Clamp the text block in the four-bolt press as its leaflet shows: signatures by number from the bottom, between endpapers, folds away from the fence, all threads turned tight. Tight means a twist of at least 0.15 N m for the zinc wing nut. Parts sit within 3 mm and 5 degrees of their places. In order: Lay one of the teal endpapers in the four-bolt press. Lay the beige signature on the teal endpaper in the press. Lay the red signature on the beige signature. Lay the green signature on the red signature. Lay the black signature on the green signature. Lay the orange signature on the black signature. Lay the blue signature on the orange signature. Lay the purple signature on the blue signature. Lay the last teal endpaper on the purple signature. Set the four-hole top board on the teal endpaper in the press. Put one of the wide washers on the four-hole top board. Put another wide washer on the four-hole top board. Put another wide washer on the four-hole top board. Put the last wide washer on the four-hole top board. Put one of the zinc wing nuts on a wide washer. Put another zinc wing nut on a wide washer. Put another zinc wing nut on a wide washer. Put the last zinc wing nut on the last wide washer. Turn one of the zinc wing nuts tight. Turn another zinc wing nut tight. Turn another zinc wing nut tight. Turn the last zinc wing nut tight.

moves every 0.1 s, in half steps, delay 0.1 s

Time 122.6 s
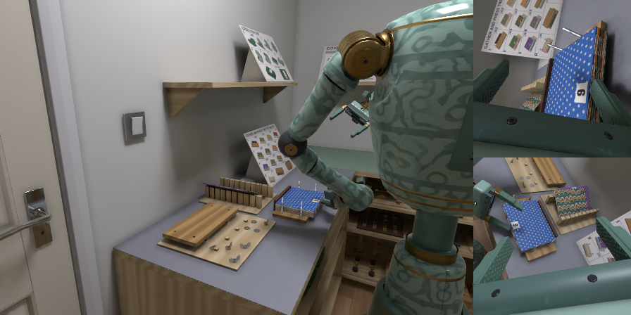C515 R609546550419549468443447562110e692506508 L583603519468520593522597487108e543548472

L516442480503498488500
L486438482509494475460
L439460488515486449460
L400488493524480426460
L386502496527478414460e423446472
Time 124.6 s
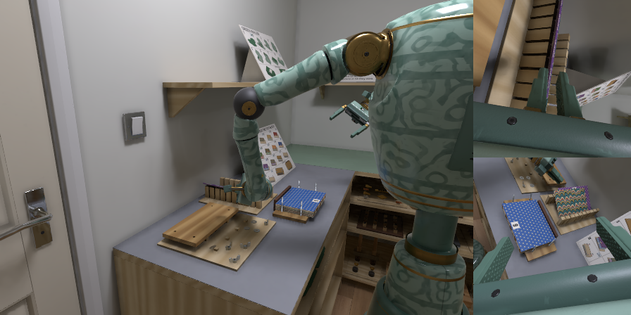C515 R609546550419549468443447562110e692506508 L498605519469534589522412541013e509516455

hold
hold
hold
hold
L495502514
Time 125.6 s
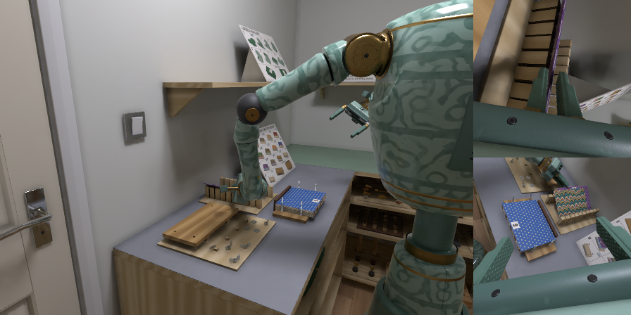C515 R609546550419549468443447562110e692506508 L495608526468534588522412542013e510519457

L497502510
hold
hold
L502500498500500500487
hold
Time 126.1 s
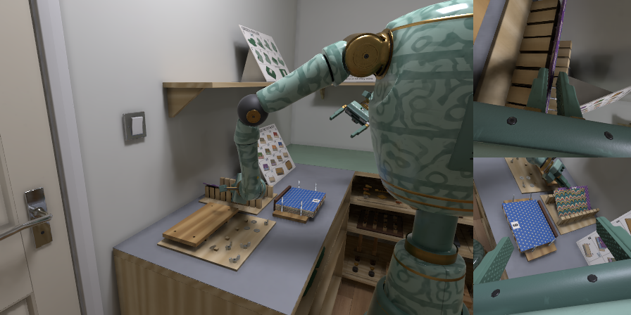C515 R609546550419549468443447562110e692506508 L494608528468534588523412542005e511520458

hold
hold
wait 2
L493492487
L486484476
L482476464500498500500
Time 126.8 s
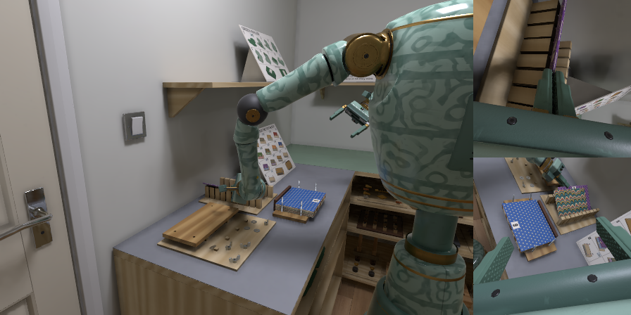C515 R609546550419549468443447562110e692506508 L493607525468534588523412542003e510518457

L478472457
L475470451
L471470449
L471468449
L473470449
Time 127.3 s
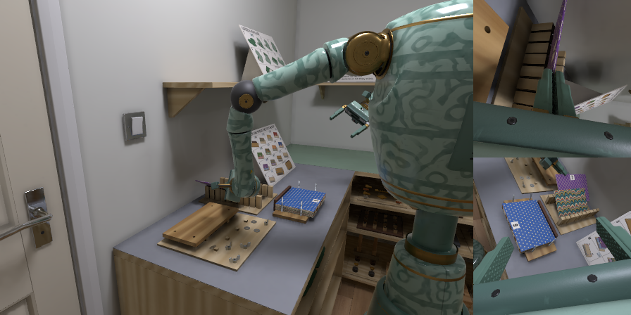C515 R609546550419549468443447562110e692506508 L487599513467534588522412542003e505508453

L475472449
L475476451
L473476449
L473472447
L482462442501502506500
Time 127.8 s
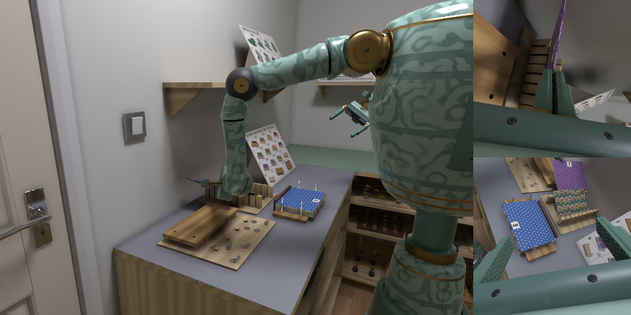C515 R609546550419549468443447562110e692506508 L480592499467535588522412543003e503500451

L495452433502504516500
L528446429504510537500
L564446430502516557500
L594452450496520572500
L611458474491520582500
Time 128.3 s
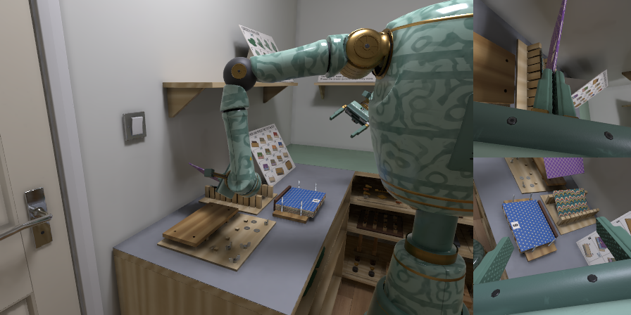C515 R609546550419549468443447562110e692506508 L491578482466523591558429539003e502496449

L617468494487520585500
L622476509483518585500
L624482521481516582500e510542505
L624486529479516582500e513550509
L623492537475516582500e517556508
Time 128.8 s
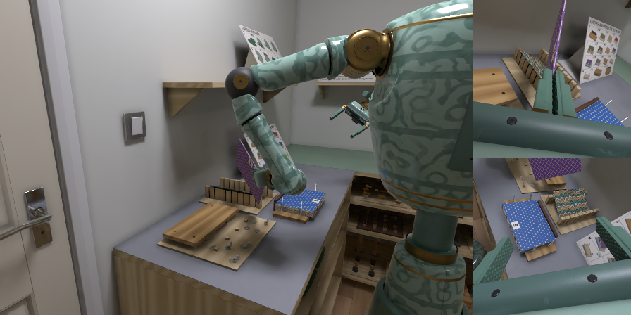C515 R609546550419549468443447562110e692506508 L522572485467514593594497534003e504504449

L622498541473516582500
L624500543473516582500
L624504545472518579500
L622510545470518577500
L620516547468518577500e559580552
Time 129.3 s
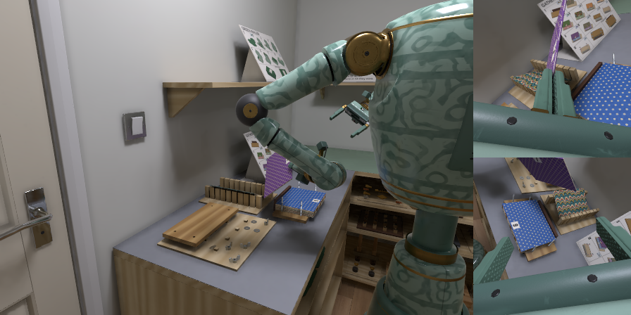C515 R609546550419549468443447562110e692506508 L554574496469516594572568512003e512523454

L620522545466520577500e570578562
L616528542464522573500
L599538533463520562500
L576546524469518547500
L537552516481512526500
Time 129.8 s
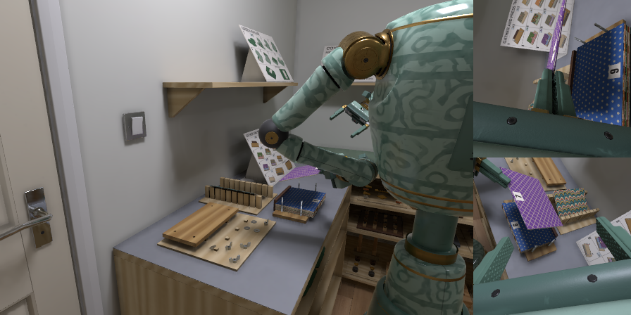C515 R609546550419549468443447562110e692506508 L581583506472528592519595477003e530540468

L503552510491504511500
L491532505
L496510502
hold
hold
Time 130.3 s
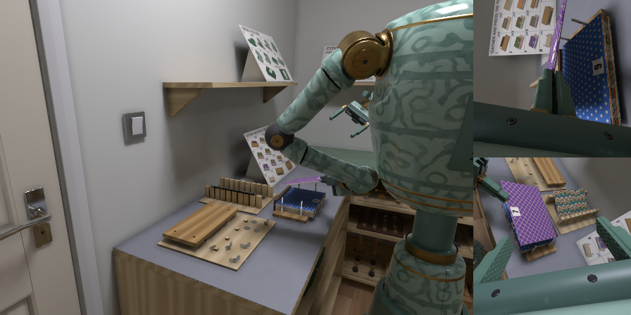C515 R609546550419549468443447562110e692506508 L581590507472531591514595472003e533541470

hold
L496516498502502500500
L495534493
L497540494502502500500
L497536494502502500500
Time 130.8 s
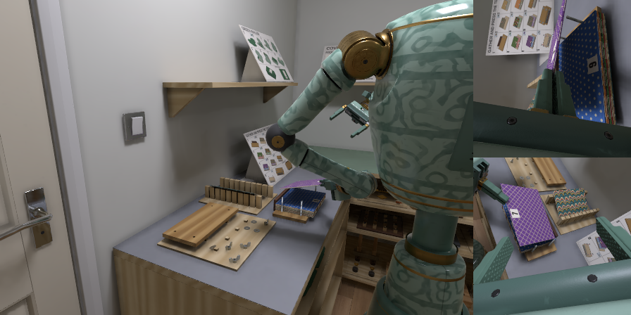C515 R609546550419549468443447562110e692506508 L580596507473530592514595473003e534542470

L498528498504502500500
L504518500506500499500
L506518499509496495500
L506522497513494491500
L505524494517496490500
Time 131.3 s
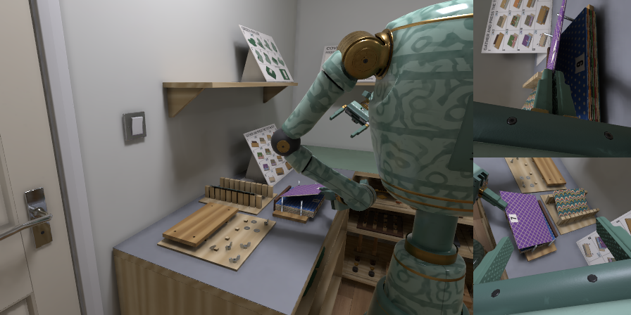C515 R609546550419549468443447562110e692506508 L581602506473525593517596479003e537545469

L505524492517496492500
L502516496
L500508498502498498540
L496502500500500498540e501498508
L494500501500500500540
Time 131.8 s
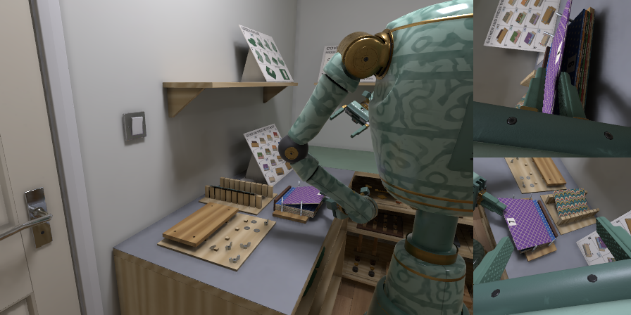C515 R609546550419549468443447562110e692506508 L581607505472518594522597488043e543550465

L496500504500500500540
L500500500500500500540
L513498491
L525498491
L529494511
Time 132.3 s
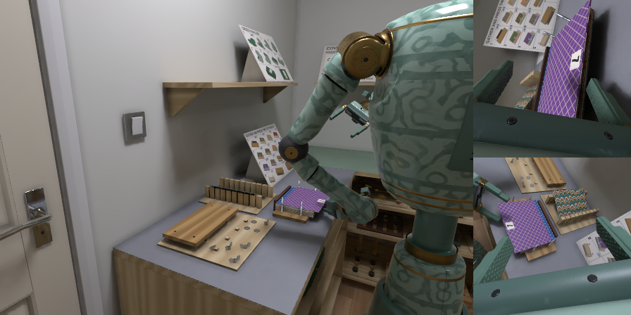C515 R609546550419549468443447562110e692506508 L582607505472518594522597488098e543550466

L528488537
L529484549
L523484549
L502490536
L481496524
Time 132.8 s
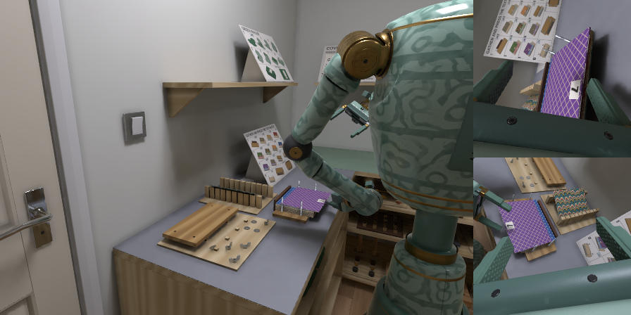C515 R609546550419549468443447562110e692506508 L588604516472518594522597488098e547549472

L468498517
L468498515
L481500510
hold
hold
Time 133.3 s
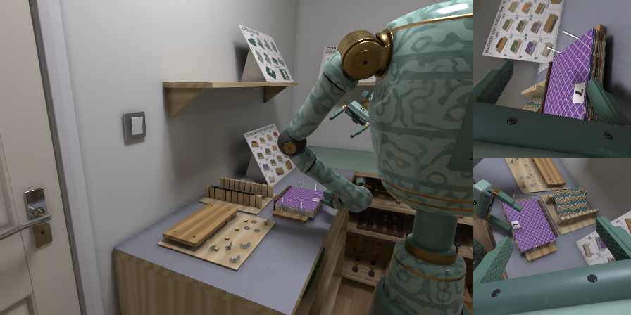C515 R609546550419549468443447562110e692506508 L583604519472518594522597488098e543547474

hold
L515478490
L528458481500500498500
L514442479503498488500
L486438482507494473460
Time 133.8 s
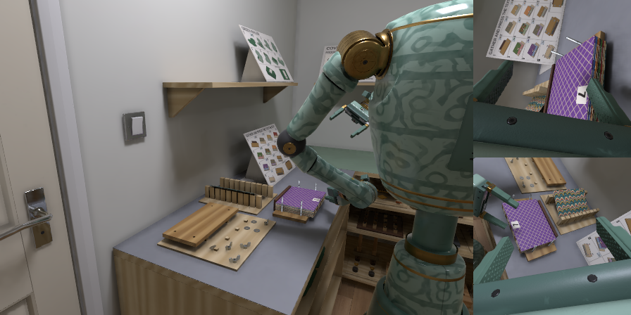C515 R609546550419549468443447562110e692506508 L586598516472519594524596488098e543547473

L441460488514488447460e438466481
L406488492518482421460e426454476
L394506495522480410460e425448470
L398512495522478410464e435450467
L402512498522476410500e445452470
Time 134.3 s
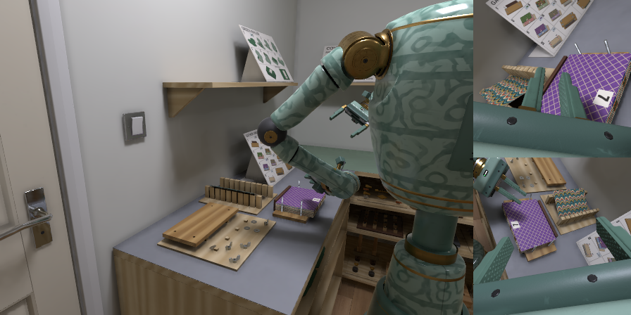C515 R609546550419549468443447562110e692506508 L564593514471523593581558510013e523534465

L402514498522476410500e453452473
L404518498524476410500e461456474
L404520498522474410500e466460476
L404520498522472410500e470462481
L403520500521472412500
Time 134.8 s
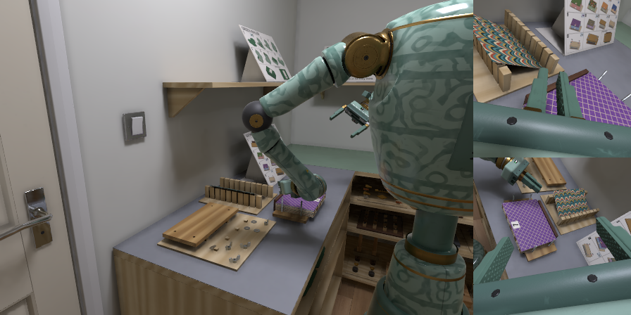C515 R609546550419549468443447562110e692506508 L540597513471527592593484534013e514525460

L401522500521472412500
L400524499521470412500
L396524499521470414500
L399524501521472420500
L424524518514480445500
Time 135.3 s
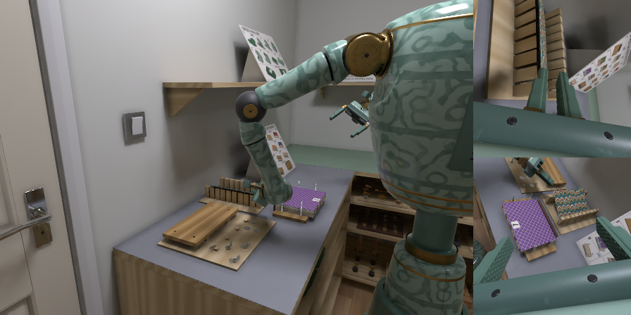C515 R609546550419549468443447562110e692506508 L510604513471531590533415540013e509517455

L454520535505488474500
L479512528501496492500
L495504512
hold
L502498498
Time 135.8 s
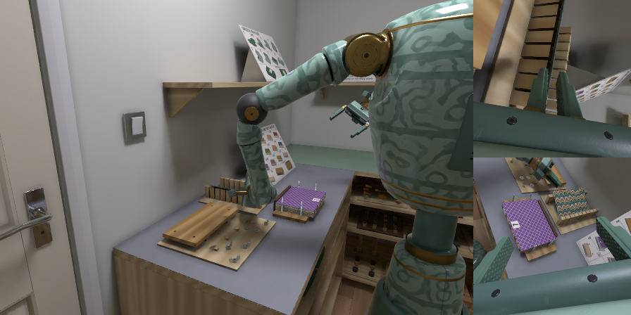C515 R609546550419549468443447562110e692506508 L504607519470532590521410539013e510519456

L500498502500498500500
L494504515
L491508529500496502500
L491508531500496504500
L491508525
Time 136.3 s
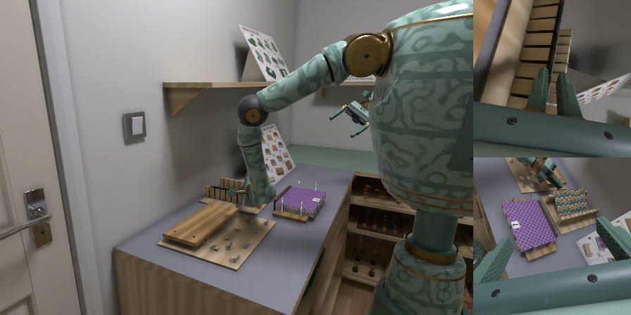C515 R609546550419549468443447562110e692506508 L503608523468532589521411539013e511520457

L492506521
L494504517
L497504510
hold
hold
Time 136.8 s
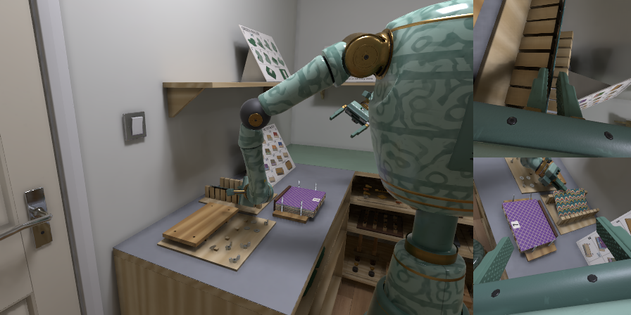C515 R609546550419549468443447562110e692506508 L501610527467532589521411540013e513523459

L500498500500500500487
hold
hold
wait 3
L497484492e490482503
L492466483
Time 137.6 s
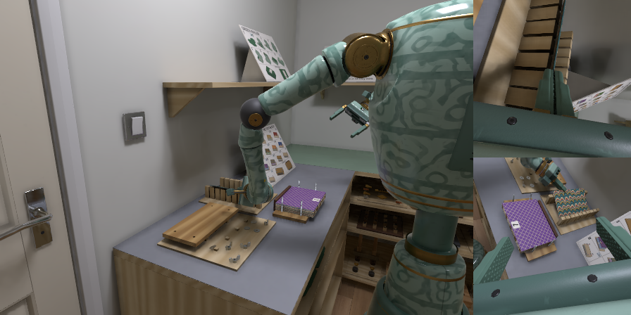C515 R609546550419549468443447562110e692506508 L501610527468532589521411540001e512521460

L490444481
L492428481
L494414483
L500408484499502506500
L524412484499506526500
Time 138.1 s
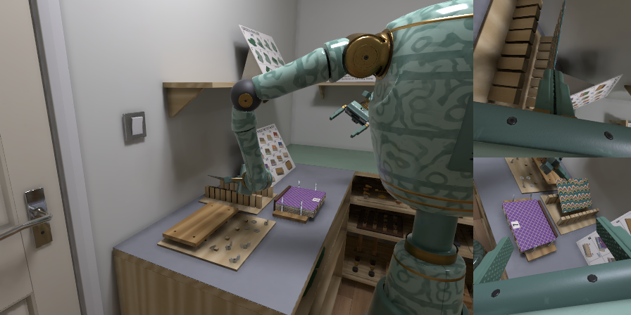C515 R609546550419549468443447562110e692506508 L499592522467532589522411540001e504502456

L552420485497512548500
L574434486491518567500
L586448485486520579500
L592464486481520584500
L594476486477520584500
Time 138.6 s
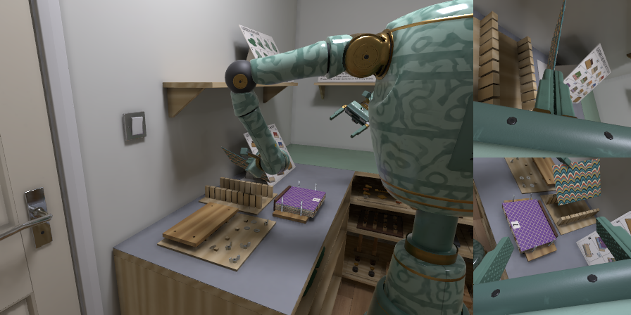C515 R609546550419549468443447562110e692506508 L515574518465523591568440542001e503499455

L594484486475520584500
L594488486475520584500
L592494486473520582500e522556518
L592500486471520581500
L594504486471520581500
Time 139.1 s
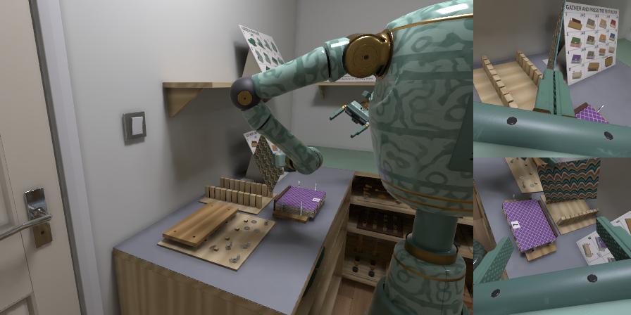C515 R609546550419549468443447562110e692506508 L538571515464520591593509534001e506509457

L594510484470520579500
L596514484470522579500
L594520484468524579500
L596526482466526577500
L596534482466526575500e565564533
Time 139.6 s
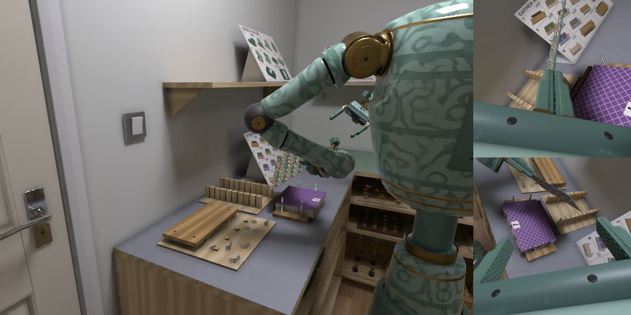C515 R609546550419549468443447562110e692506508 L563575511467522592564577504001e517528463

L586544483469526565500
L568548487473522549500
L533554495483512528500
L502554504493504511500
L491534505498502502500
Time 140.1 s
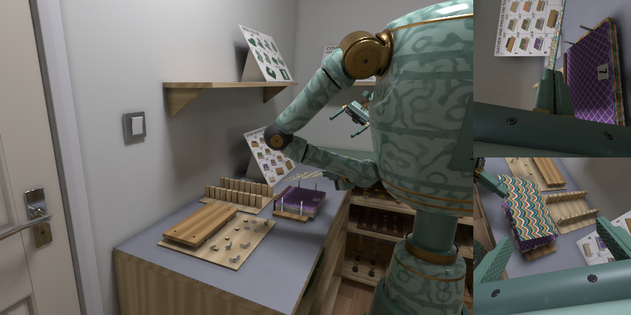C515 R609546550419549468443447562110e692506508 L582588508472530591514595473001e533542470

hold
hold
hold
hold
L498516498
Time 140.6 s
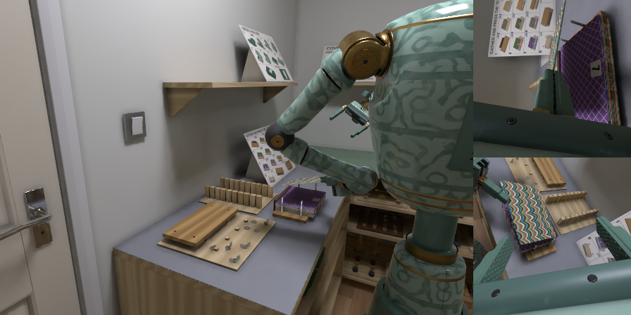C515 R609546550419549468443447562110e692506508 L581591508473531591514595472001e533541470

L496532498500502502500
L496538496
L496536496502502500500
L502526498
L504516502504500496500
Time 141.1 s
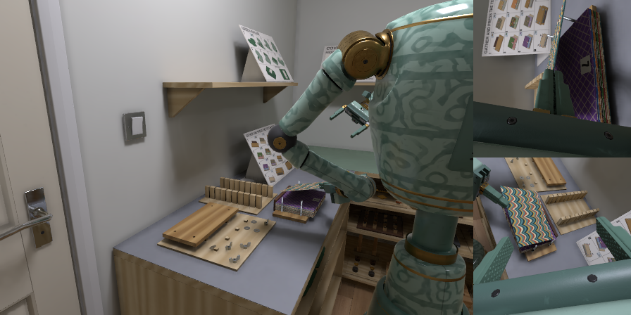C515 R609546550419549468443447562110e692506508 L580599508474530592513595473001e536544470

L504514500511498495500
L504520496515496492500
L507522493515494490500
L505522494515494492500
L502516496511496495500
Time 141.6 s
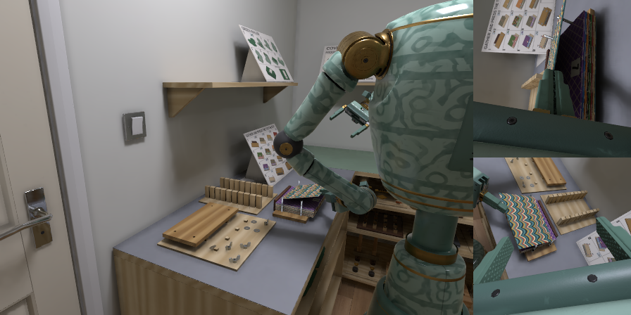C515 R609546550419549468443447562110e692506508 L582604508473522594520597483001e540548467

L500508498504500498540
L496502500500500500540
L494500501500500500540
L496500502500500500540
L500500500500500500536
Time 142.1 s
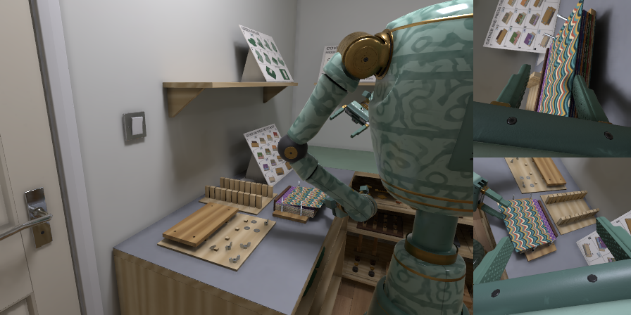C515 R609546550419549468443447562110e692506508 L581606507472518594522597488062e542549465

L513498491
L525498489
L529492507
L527486531e515498528
L526484543
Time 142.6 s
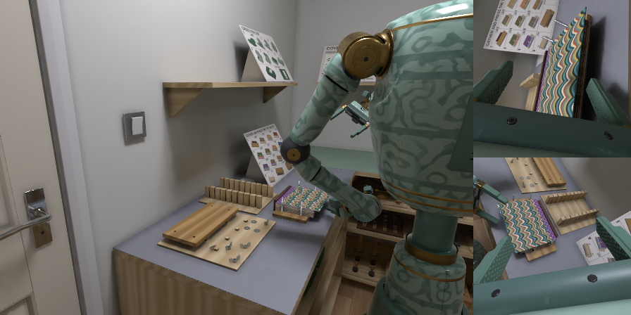C515 R609546550419549468443447562110e692506508 L585606507472518594522597488098e545551465

L520486542
L501490532
L480494522
L468500517
L468500515
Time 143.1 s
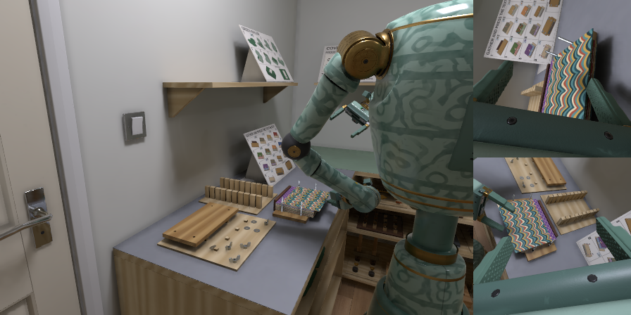C515 R609546550419549468443447562110e692506508 L587603517471518594522597488098e545549472

L481498510
L494498503
hold
hold
R523508529482538484460 L517480490
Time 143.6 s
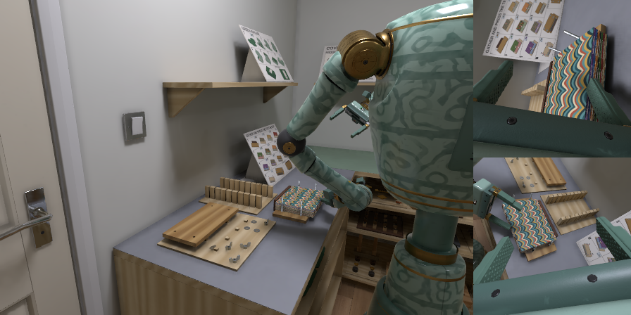C515 R609546550419549468443447562110e692506508 L583603519472518594522597488098e543546473

R550516560463578470460 L534458481
R569522570457596471460 L538436486496500496500
R575524570456600475460 L528426503496500485460
R575530568460600480460 L506440541489500467460
R573532566464598482465 L490462573481500452460e453432561
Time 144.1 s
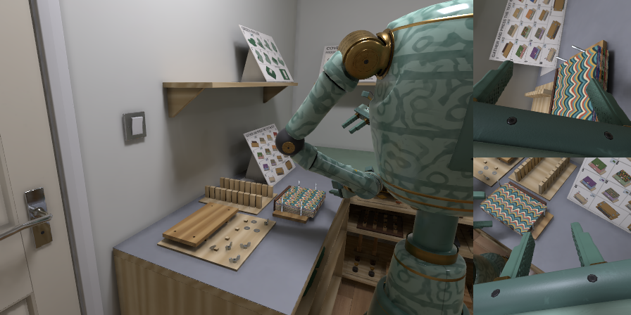C515 R621551564422562503487480597035e710505508 L589591517472522594527595485096e540545473

R572536558471592487500 L483474587477498447460e451420563
R573536554477590492500 L481478584479496452460e453420549
R570536546483586494500 L480478576479492456474
R564538541488584497500e491486505 L478480574478490459500
R560540541492582497500 L478482574478490461500
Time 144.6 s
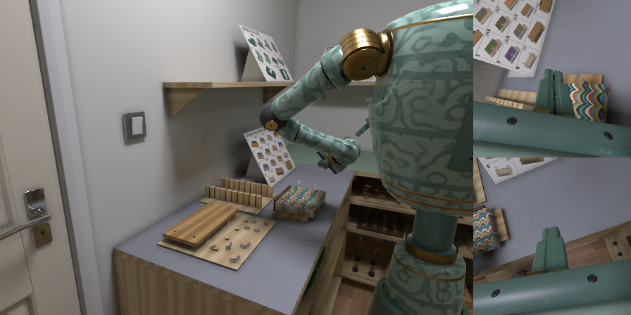C515 R642562580453577543570503571000e716495509 L584583540485551585568567472000e526523487

R564550543496590498500 L475482580476486461500
R570558544502598498500 L473478588472482459500
R553544532506578499500 L474478596468478458500
R525518513506538499500 L474478598466474458500
R508502503 L479476600462468458500
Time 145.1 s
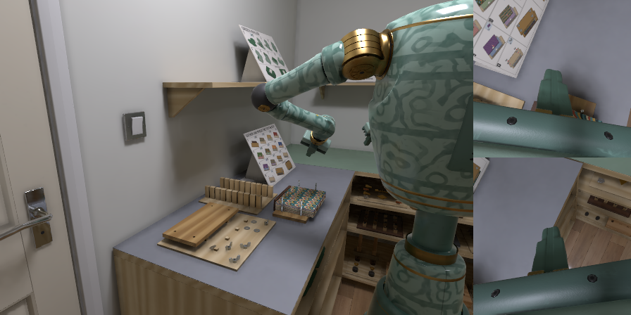C515 R656574590493578563600504506000e707502509 L577579564495573568592530474000e523509493

L486474599458462459500
R502500500500502500500 L494480572467470470500
L499490530485486486500
L498498502
hold
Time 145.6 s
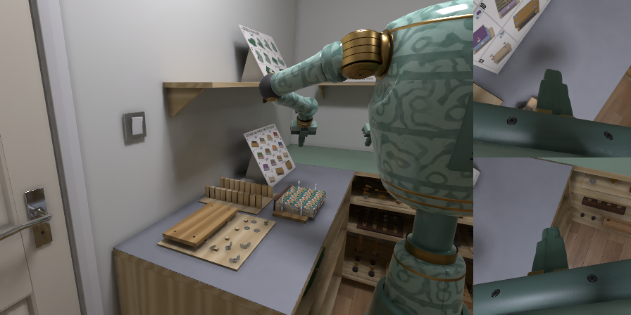C515 R657575591495577563600504504000e707502509 L574575582502588547600501493000e529504502

hold
hold
B500500501
B500500508
B499499520
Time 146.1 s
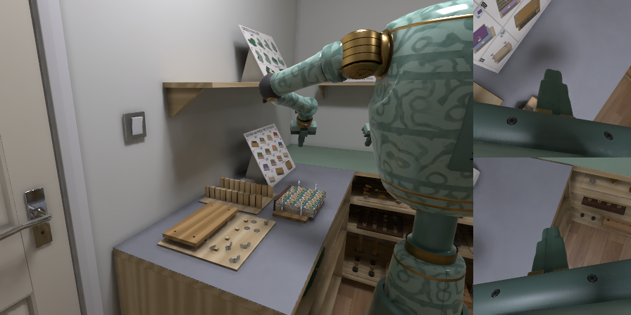C515 R657575590495577563600504504000e707502509 L574575582502588547600501493000e529504502

B499499534
B498499547
B498499557
B498499565
B497498571
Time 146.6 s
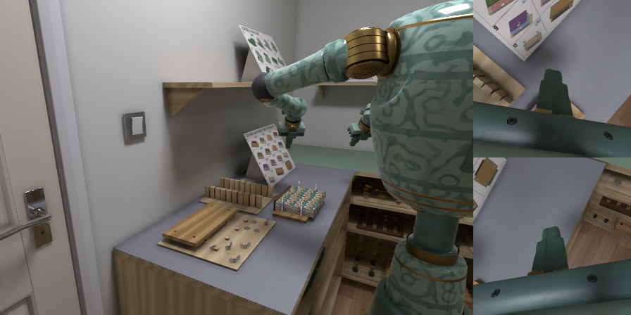C515 R635575591486577562598504518000e696502517 L554575570495588547600502507000e521504485

B497498575
B497498576
B497498572
B498498567
L502498500 B498499561
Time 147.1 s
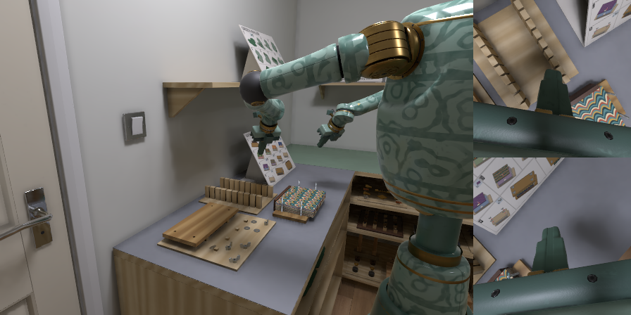C515 R590575581468577555589504546000e667502529 L518575538482588544593501536000e511504443

B498499550
B499499539
B499499525
R502500500 B499500512
B501501509
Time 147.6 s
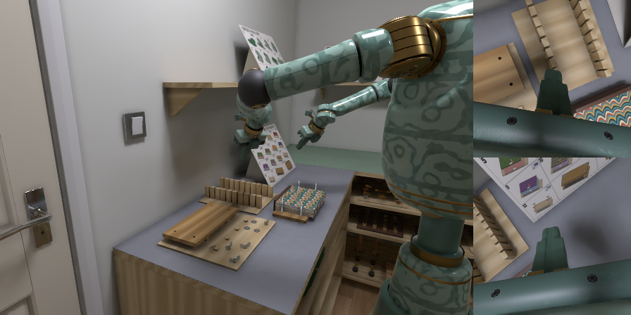C515 R569575571461577550581504558000e655502531 L504575518476588541587501549000e511504427

B504502517
B506502531
B508503544
B510505556
B512506564
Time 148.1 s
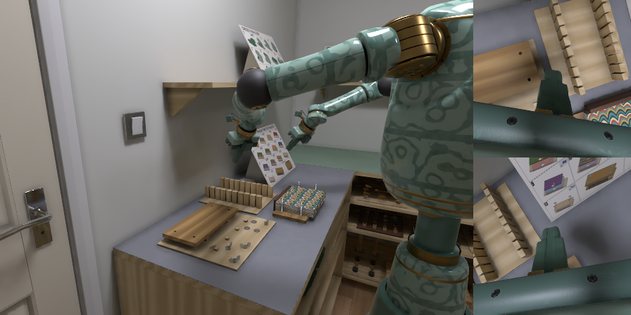C515 R554575566456577546575504565000e644502534 L495575507472588538582502557000e510504417

B513506570
B514506575
B514506576
B513506573
B512506569
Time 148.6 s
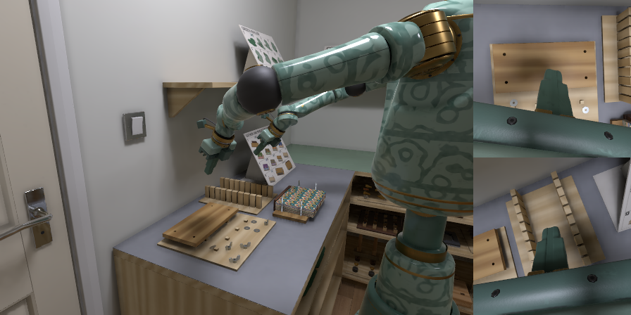C515 R515575543446577533556504583000e610502535 L473575471463588530565501576000e511504388

B511505560
B510504551
B508503539
B505502526
B502501512
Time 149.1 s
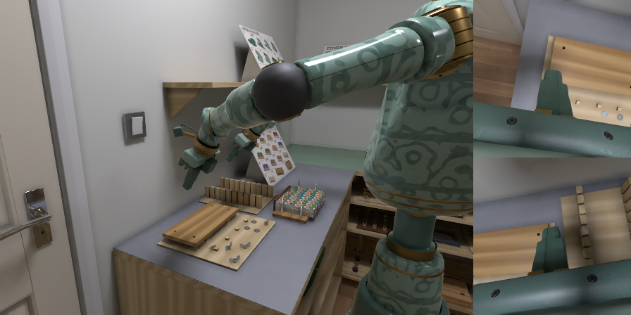C515 R489575518440577521538504593000e584502530 L463575438458588521548501588000e518504365

hold
hold
hold
hold
hold
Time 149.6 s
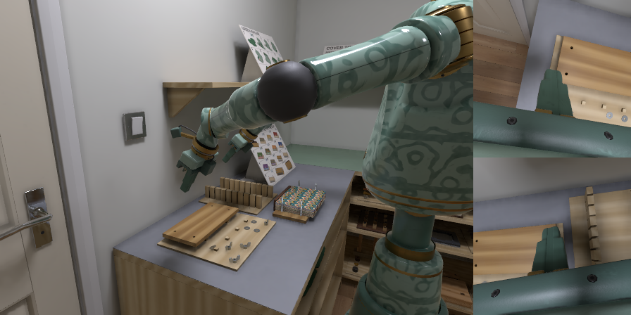C515 R487575515440577520536504593000e581502529 L463575435457588520546502589000e519504363

hold
hold
R502502500 L502502500
R500514500e504524502 L500514500e502520498
R500528500e505548507 L500528500e502542498
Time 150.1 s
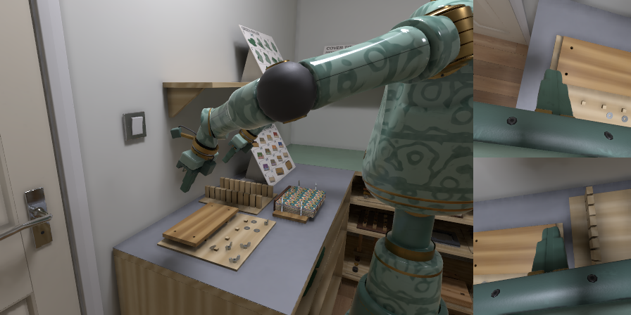C515 R487576515440577520535504593000e582504529 L463576435457588521546501589000e519506363

R502544500e505564507 L500542500e502556496
R500552500e506568505 L500552500e502560498
R500550500e504564504 L500552500e500556498
R502546500e501558506 L502546500e500552498
R500540500500500500500e501552506 L500538498e498548498
